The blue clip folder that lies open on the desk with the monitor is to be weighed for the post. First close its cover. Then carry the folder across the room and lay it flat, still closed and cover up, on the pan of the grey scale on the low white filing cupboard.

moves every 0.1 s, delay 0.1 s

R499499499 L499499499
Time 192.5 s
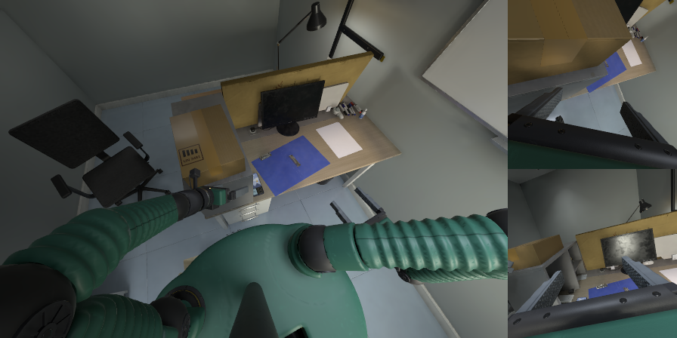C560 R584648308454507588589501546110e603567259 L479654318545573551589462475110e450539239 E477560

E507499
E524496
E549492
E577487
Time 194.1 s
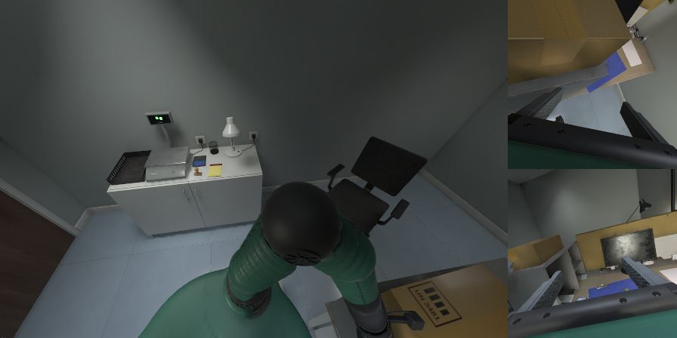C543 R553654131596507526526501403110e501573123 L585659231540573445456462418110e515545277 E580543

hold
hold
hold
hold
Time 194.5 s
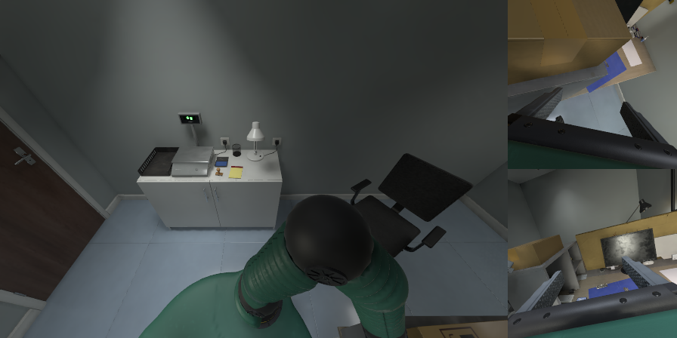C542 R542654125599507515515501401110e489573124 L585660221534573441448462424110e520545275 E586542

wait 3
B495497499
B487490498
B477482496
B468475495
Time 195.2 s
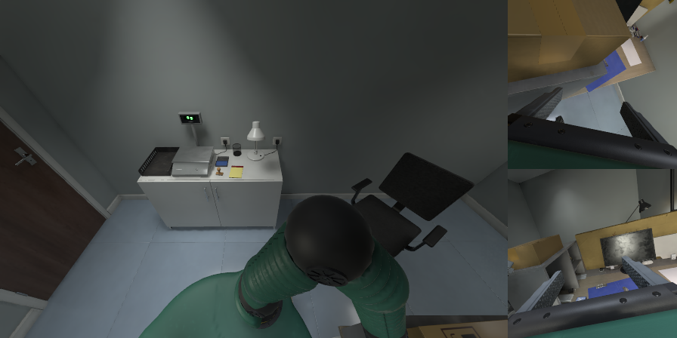C542 R542654124599507515515501401110e488573121 L584660220533573441448462424110e518545272 E586542

B460470494
B455466492
B451464491
B450464492
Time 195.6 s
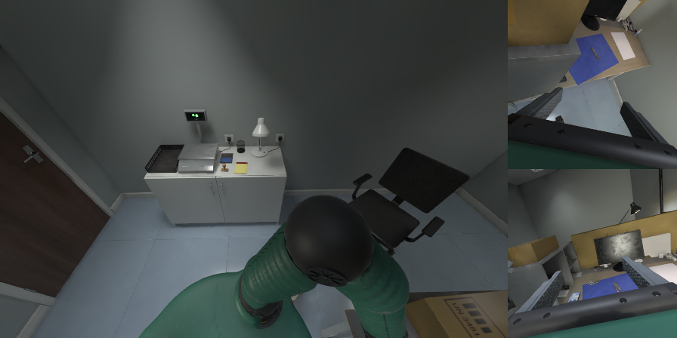C542 R542654124599507515515501401110e489573122 L585660220534573441448462424110e520545273 E586542

B452465492
B455467492
B460470493
B468476495
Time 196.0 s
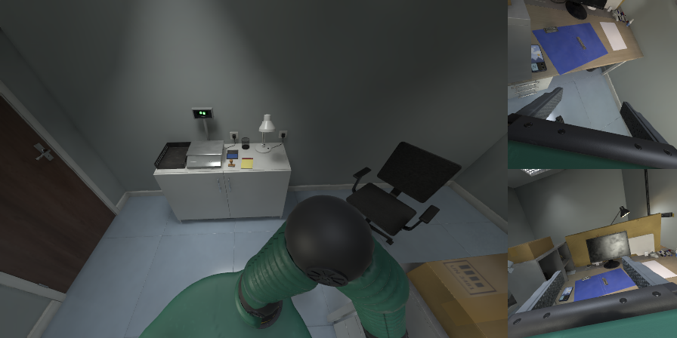C542 R542654126599507515515502401110e490573124 L585660221534573441448463423110e520545276 E586542

B477483496
B486490497
hold
hold
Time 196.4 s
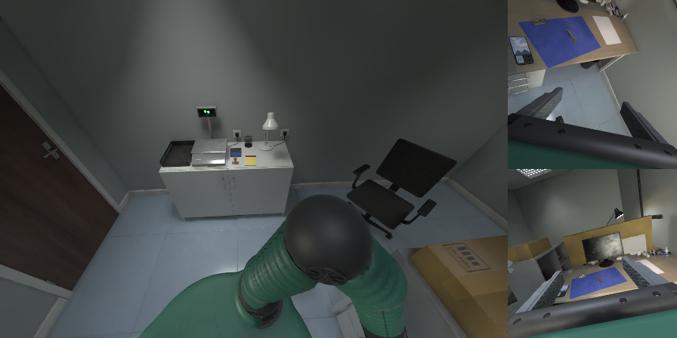C541 R543654127599506515515502401110e491573127 L586659223534573441447463423110e521545278 E586542

hold
hold
hold
hold
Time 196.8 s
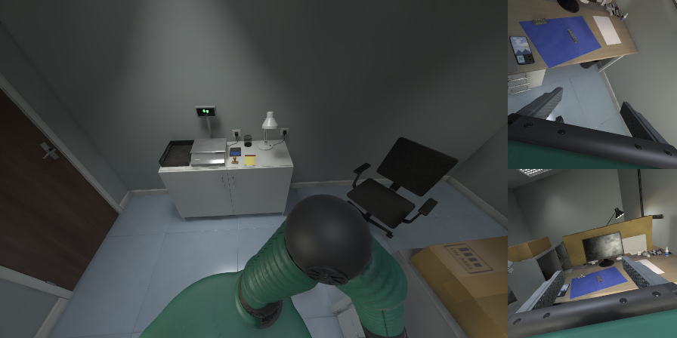C542 R542654126599507515515501401110e489573123 L585660222534573441448462424110e519545274 E586542

hold
hold
hold
hold
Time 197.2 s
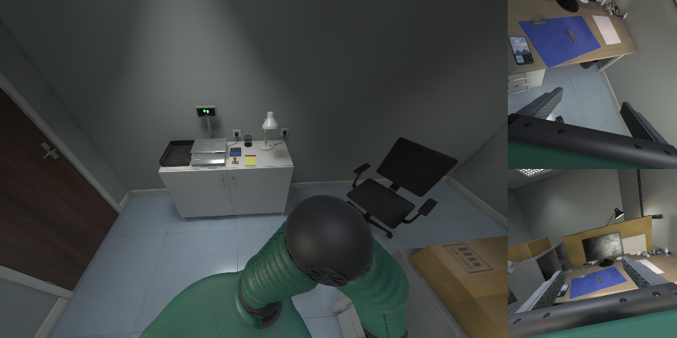C542 R542654125599507515515501401110e489573124 L585660221534573441448463424110e520545275 E586542

E499500
E490501
E471503
E444505
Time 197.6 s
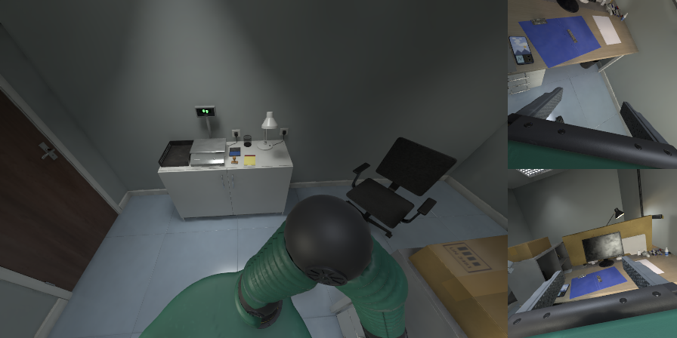C542 R543654126598507516516501401110e491573123 L585660222534573441448462423110e519545275 E585542

E415506
E388508
E366510
E349512
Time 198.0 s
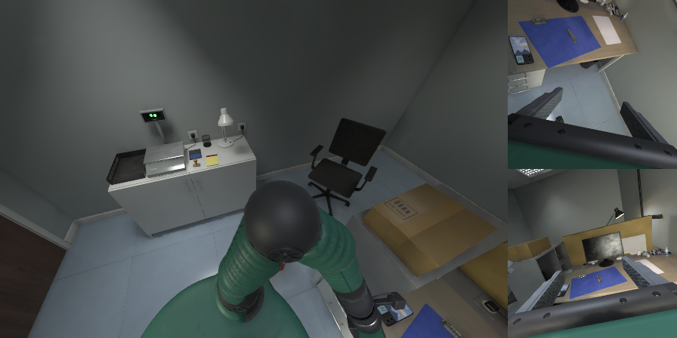C543 R574654145588507546546501411110e524572126 L583659250551573455475462411110e504545279 E567543

E338512
E335512
E338512
L499499500 E348512
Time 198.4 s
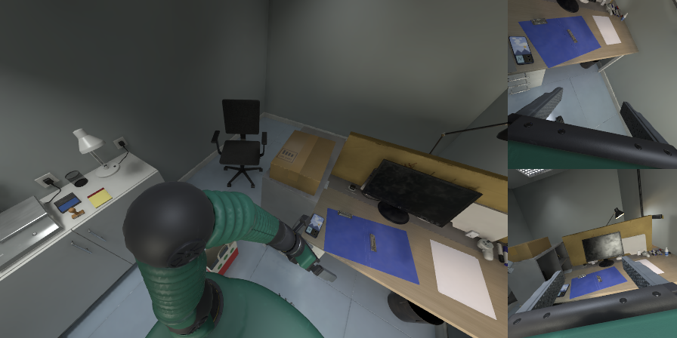C546 R610652213538507592592501461110e584571167 L551658299568573498538462416110e471543271 E527546

E364511
E386509
E413506
E443504
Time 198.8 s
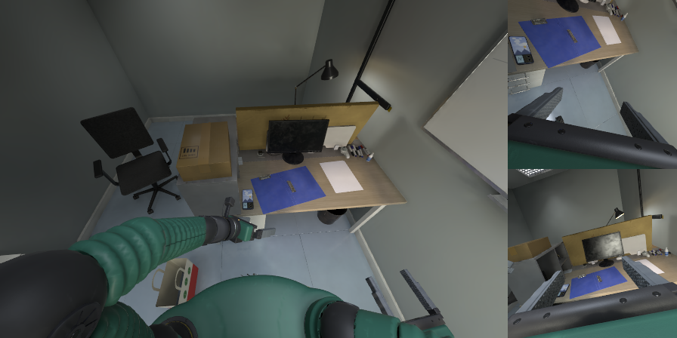C549 R599652282477507597597501523110e605570230 L500657317556573538580462454110e452542248 E491549

hold
hold
hold
hold
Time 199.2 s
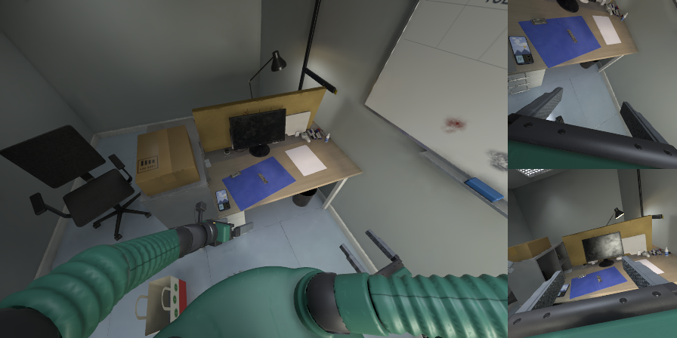C550 R588651301459507591591501541110e604570250 L484657316548573549588462470110e450542238 E480550

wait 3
R499500499 L499501499
R499506499e500508500 L499506499e500507500
R499513500e500515500 L499513499e500515499
R499520500e501522500 L499520500e500521501
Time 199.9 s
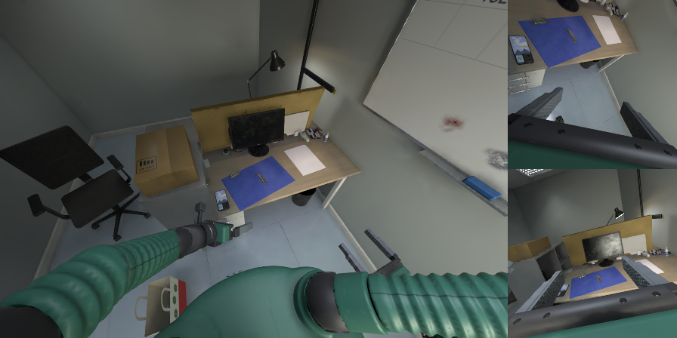C550 R587652301458507591591501542110e604571251 L483657316548573549588462471110e450542239 E480550

R499525499e504526500 L499525500e500523506
R499524499e503526500 L499525500e500523505
R500520500e500522500 L499521499e501522500
R499519499e500521500 L499520499e501521499
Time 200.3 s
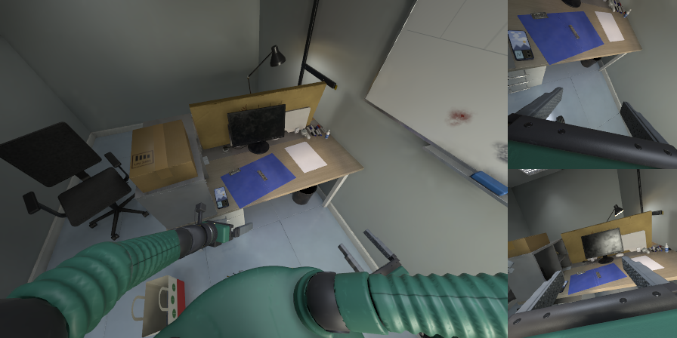C550 R587653301458507591591502542110e605572251 L483659316548573549588462471110e450543240 E480550

R499520499e501522500 L499520499e500521501
R499519499e500520501 L499519499e500520499
R499518500e499520501 L499518499e500520498
R499519499e500520500 L499519499e500521499
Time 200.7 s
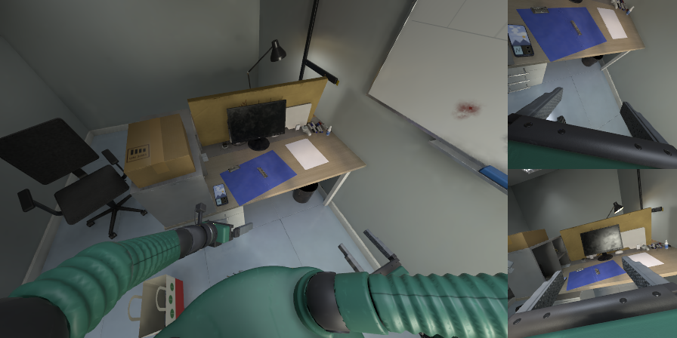C550 R587653301458507591591501542110e605572251 L483659316547573549588462471110e450543240 E480550

R499516499e498518500 L499517499e500520497
R499510499e496512500 L499510499e500516493
hold
hold
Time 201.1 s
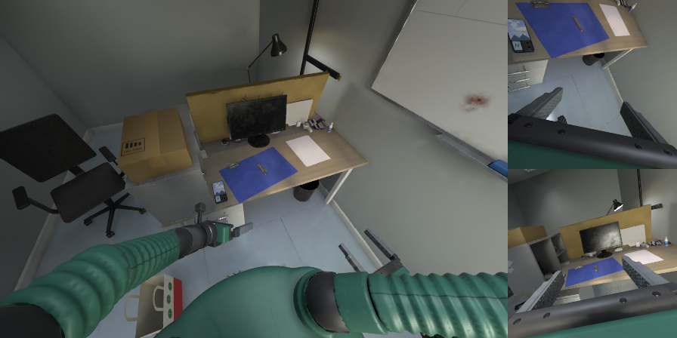C550 R587652301458507591591501542110e604570251 L483657315547573549588462471110e450542238 E480550

hold
L500500500
hold
R498501502500499499500
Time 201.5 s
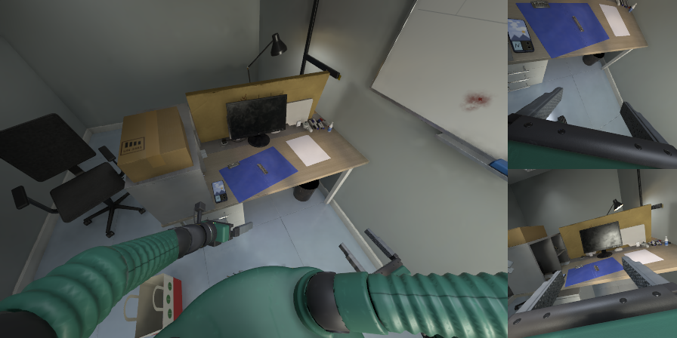C550 R587651301458507591591501542110e604570251 L483657316547573549588462471110e450542238 E480550

R494505508501498496500
R489512516503497491500
R483519525504496487500
R480523531504495485500
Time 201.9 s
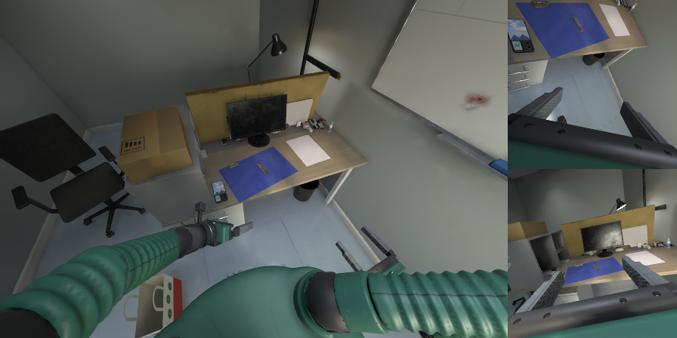C550 R585654305456508590590495544110e605572253 L484657316547573549588462471110e450542239 E480550

R479525532504495483500
R479526532504495483500
R479526532504495483500
R479525532504494483500
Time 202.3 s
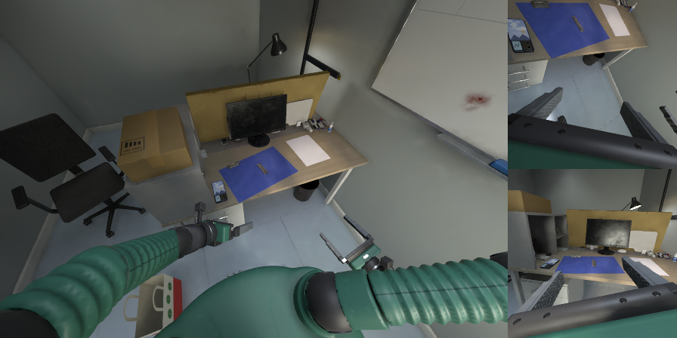C550 R577665318452512587582471549110e610579259 L483657316547573549588462471110e450542238 E480550

R480525531504494483500
R480526531504495483500
R480526532504495482500
R480526532503495482500
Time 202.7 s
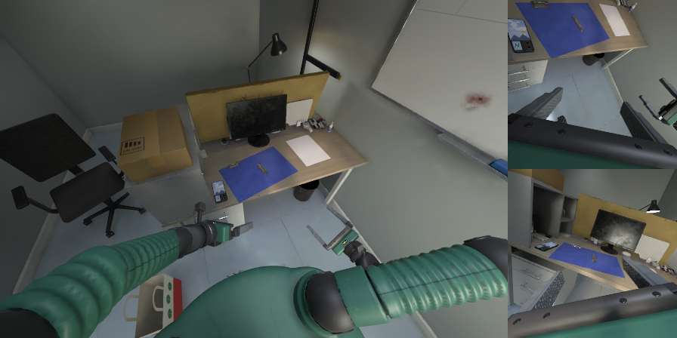C550 R568677332448518584568449553110e613587268 L483657316547573549588462471110e450542238 E480550

R480525532503495483500
R480525532504495483500
R481526532504495483500
R481526531504495483500
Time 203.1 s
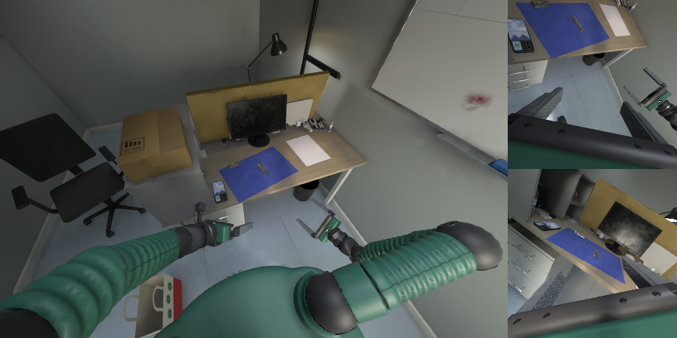C550 R559688347447526581548431554110e613595279 L483657316547573549588462471110e450542238 E480550

R481526531504495482500
R481525532504495482500
R481525532504495483500
R482526532504495483500
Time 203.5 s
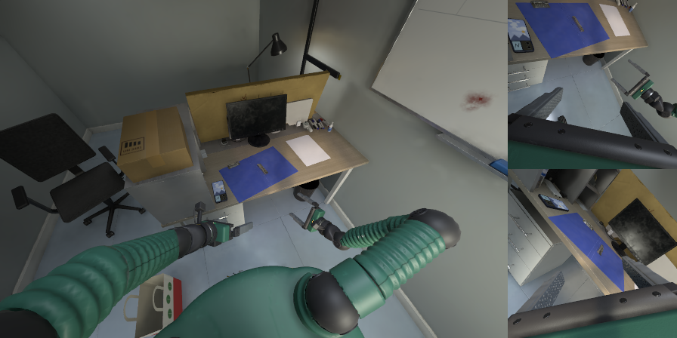C550 R551700361447533578525418552110e610604292 L483657316547573549588462471110e450542238 E480550

R482525533505495483500
R482525533505495482500
R481525533504495482500
R481524534504496484500
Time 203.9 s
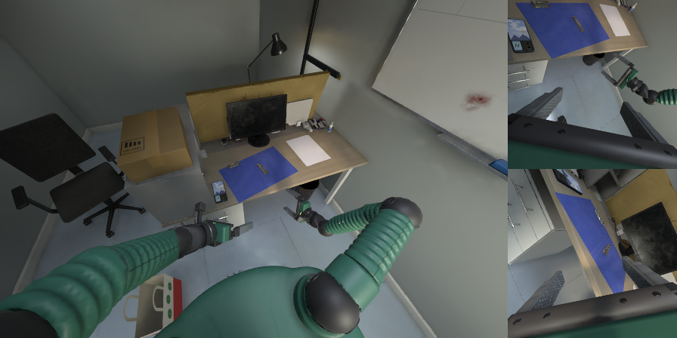C550 R543712375450540577500411546110e602612305 L483657315547573549588462471110e450542238 E480550

R483523534503497487500
R484521534502498490500
R486518534502498492500
R487516533501499495500e479521514
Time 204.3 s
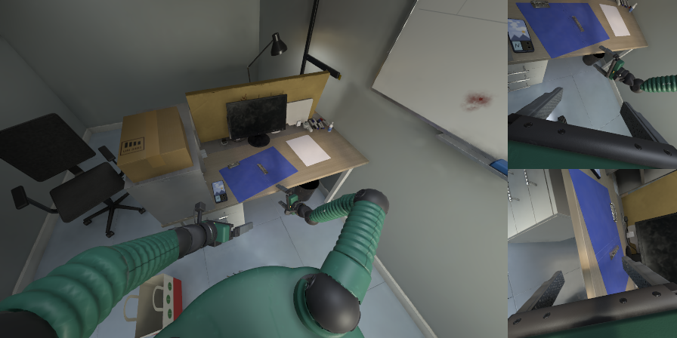C550 R535722389453546576481411541110e590619317 L484657315547573549588462471110e450542238 E480550

R488513532
R488512532500501499500
R489512532
R490511529
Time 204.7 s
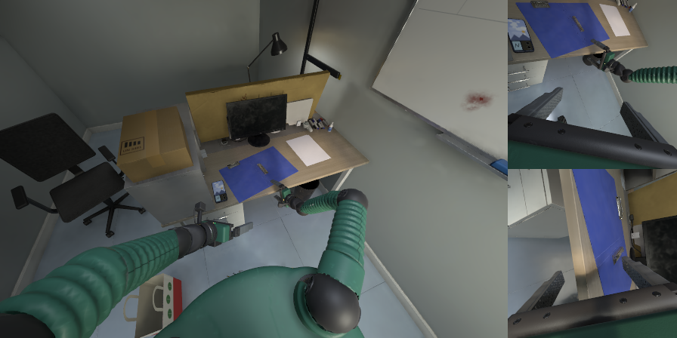C550 R529729404454547575476412540110e581628322 L484657315547573549588462471110e450542237 E480550

R492508523
R495504515
R498500507
hold
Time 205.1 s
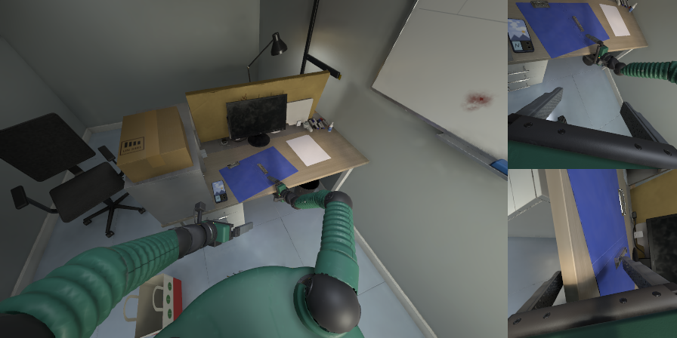C550 R526734414454547575476412540110e574635324 L484657315547573549588462471110e450542237 E480550

hold
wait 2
R500497499
R499496499
R499496499
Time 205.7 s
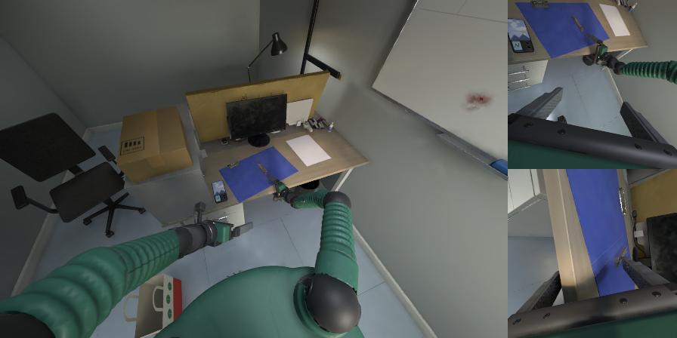C550 R526734414455547576476412541110e574635324 L484657315548573549588462471110e450542237 E480550

hold
hold
hold
R499500499
R499502500
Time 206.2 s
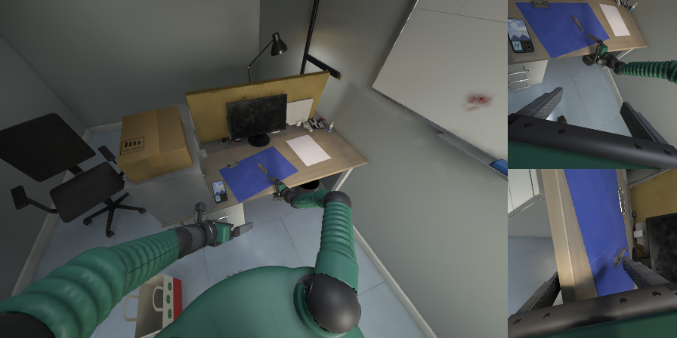C550 R526733414455547576476412541110e574635324 L484657315548573549588462471110e450542237 E480550

R498503500
R498503500
R498503500
R498504500
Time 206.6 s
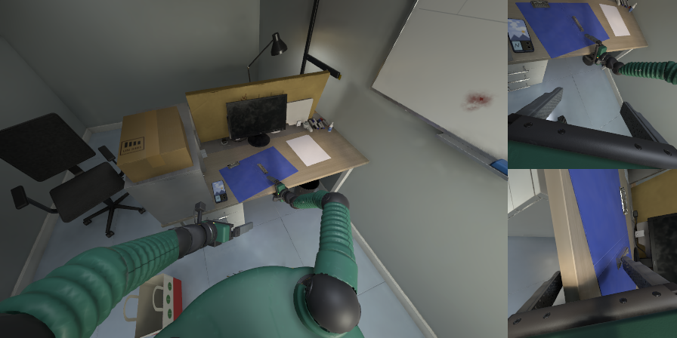C550 R525735415455547576476412541110e573637324 L484657315547573549588462471110e450542237 E480550

R498504500
R499503501
R499503501
R498504500
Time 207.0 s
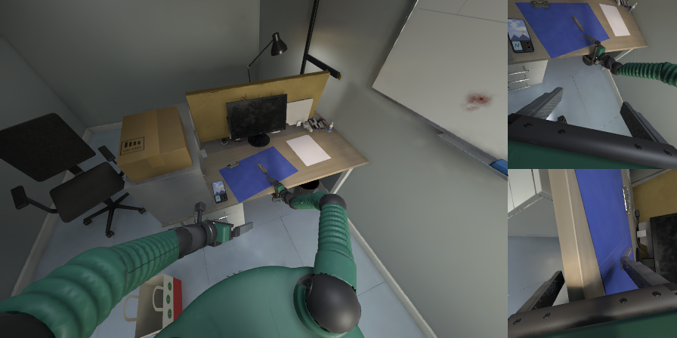C550 R525738415455547576476412541110e571640324 L484657315547573549588462471110e450542237 E480550

R498504500
R499503500
R499503499
R500504499
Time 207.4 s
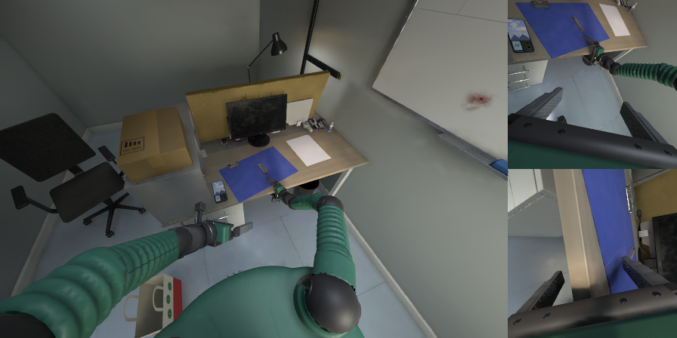C550 R524740416455547576476412541110e570642324 L484657315547573549588462471110e450542237 E480550

R500503499
R500503499
R499505498
R500498499
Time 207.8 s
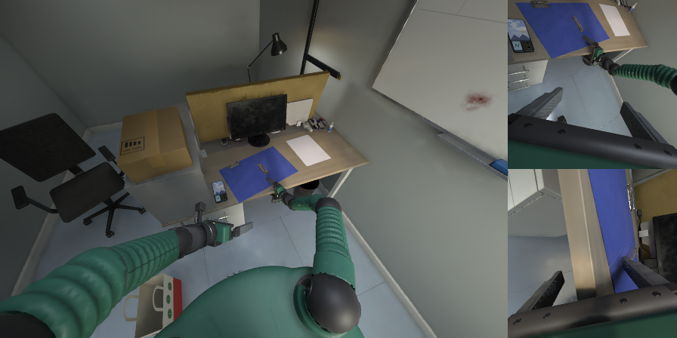C550 R524742417454546576477411539110e569645324 L484657315547573549588462471110e450542238 E480550

R500498498
hold
hold
hold
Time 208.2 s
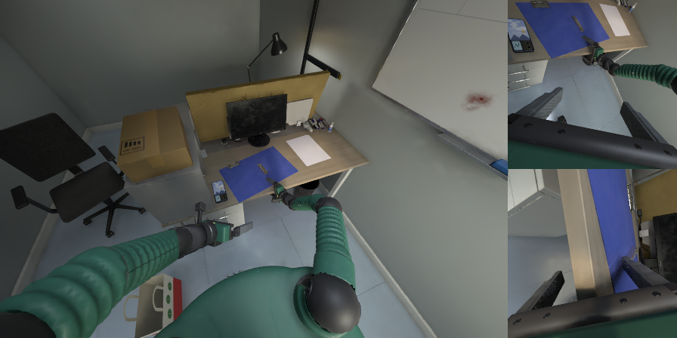C550 R524741416455547576476411540110e569644323 L484657315548573549588462471110e450542237 E480550

hold
R499502499
R500505498
R502506492499501499500
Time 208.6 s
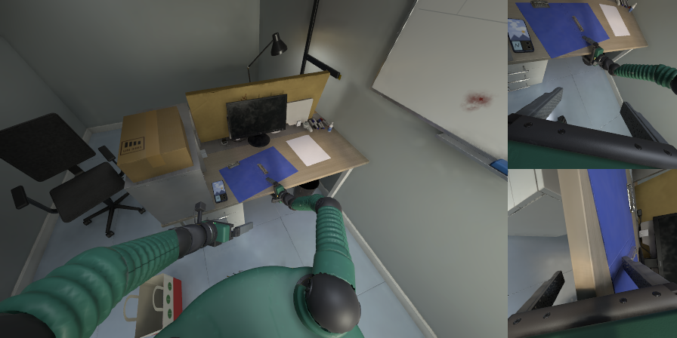C550 R524742417454546576477411539110e569644324 L484657315547573549588462471110e450542238 E480550

R504506485499502499500
R506506478498503499500
R507506475497504499500
R508506473497505499500
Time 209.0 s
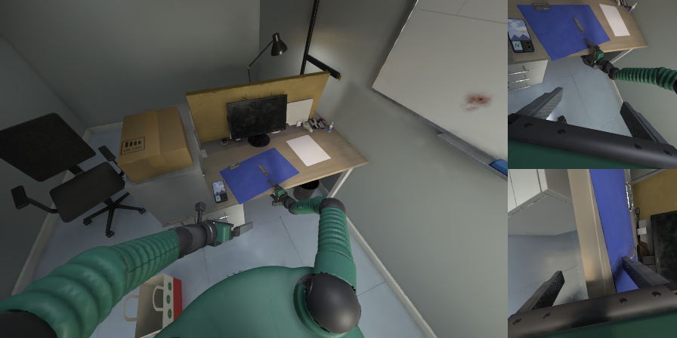C550 R526742412457545578478411539110e572644323 L484657316548573549588462471110e451542238 E480550

R508506473498504499500
R507506473497504499500
R507506474497504499500
R506506477497504499500
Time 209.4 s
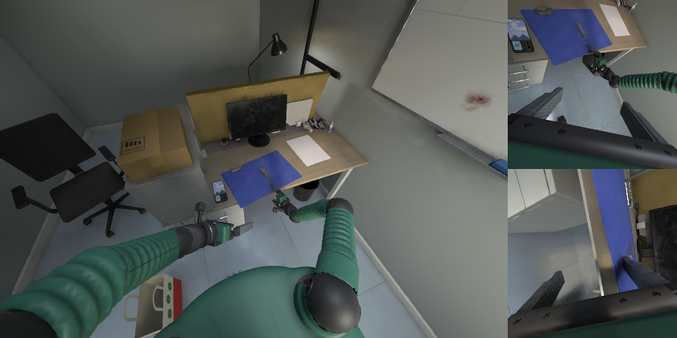C550 R530742402463544582482410540110e577641321 L484657316548573549588462471110e451542238 E480550

R506505482
R504505488496501498500
hold
R500506495497500499500
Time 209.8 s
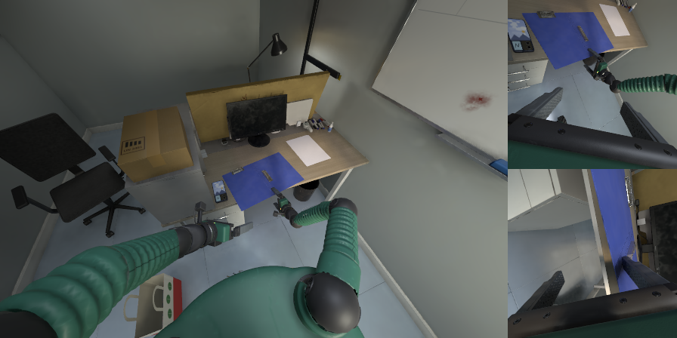C550 R531742397466545582482411541110e580640321 L484657316548573549588462471110e451542238 E480550

hold
R500505496
R499499496
R498492496498500500489
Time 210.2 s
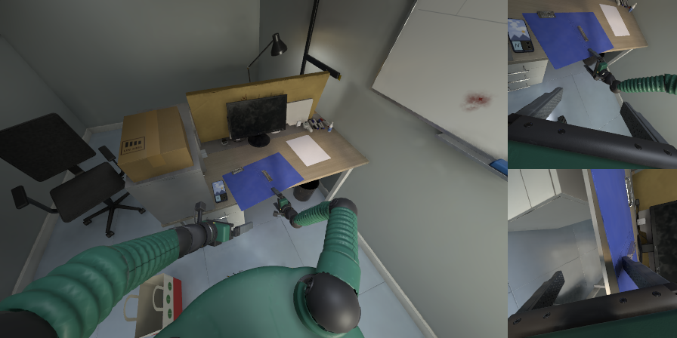C550 R531742397466545582482411541110e580640321 L484657316548573549588462471110e451542238 E480550

R490485495504498502500
R482480492510497505479e504508495
R475482487513496507500e503518492
R474484485514495507486e500525491
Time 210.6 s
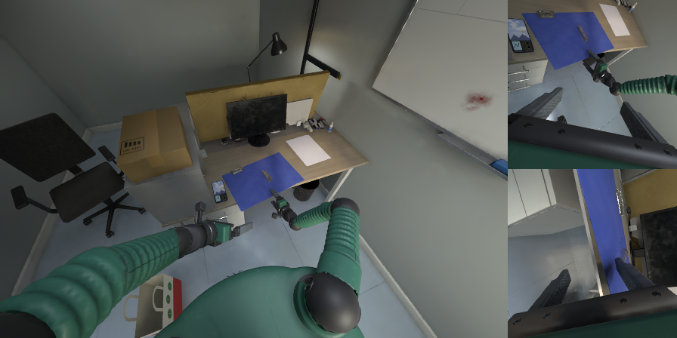C550 R526736393461537585486407534085e581639319 L484657315548573549588462471110e450542237 E480550

R473487485515495507500e495528491
R474488485515495508480
R478490487513496507500
R484492489510497505474
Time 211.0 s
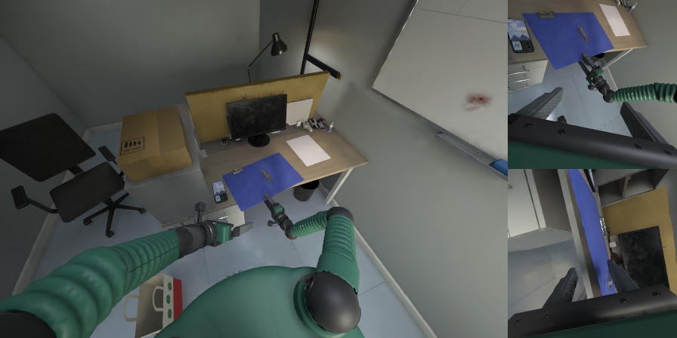C550 R515732387453515587494401514052e580650316 L484657315547573549588462471110e450542237 E480550

R488493492507498504500
R491494493505499503484
R493495495504499502500
R495497497503499501500
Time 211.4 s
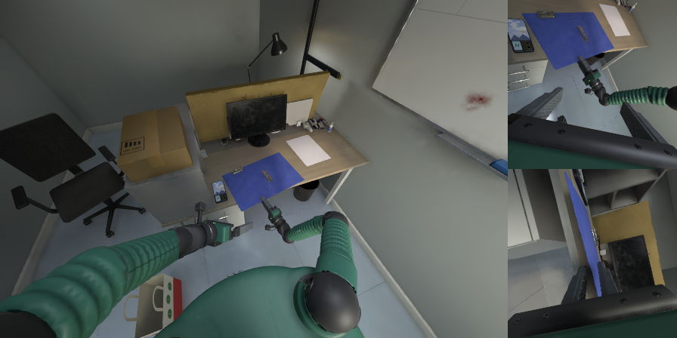C550 R511730384450504587499400504022e577656314 L484657315547573549588462471110e450542238 E480550

R497497498
hold
hold
hold
R500499499500500500478
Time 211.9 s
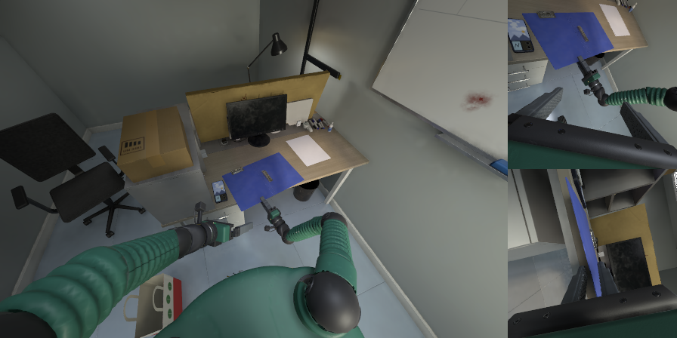C550 R510729384450502586500400502022e576657314 L484657315548573549588462471110e450542238 E480550

hold
hold
hold
hold
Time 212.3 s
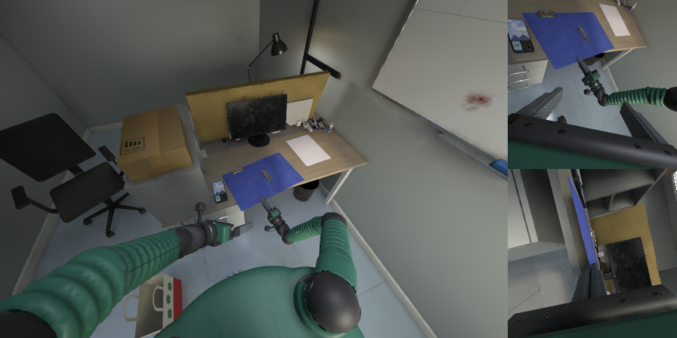C550 R510729384449502586500400502001e576657314 L484657315547573549588462471110e450542238 E480550

R499499499500500500500
R499495499498500504500
R499489500496501510500
R499483500492502516500
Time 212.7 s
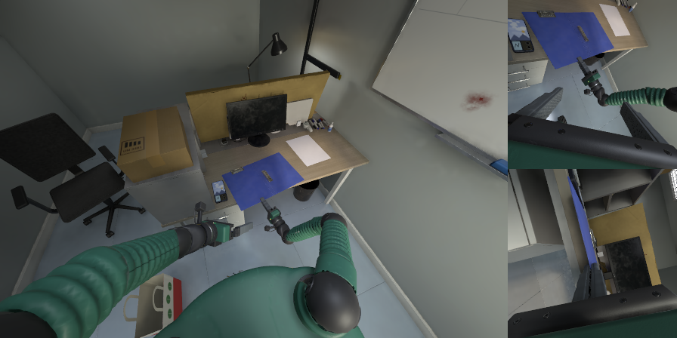C550 R510728384450501586504400503001e576657313 L484657315547573549588462471110e450542238 E480550

R501478499489502521500
R503476498488502524500
R505477499487502525500
R507478500487502525500
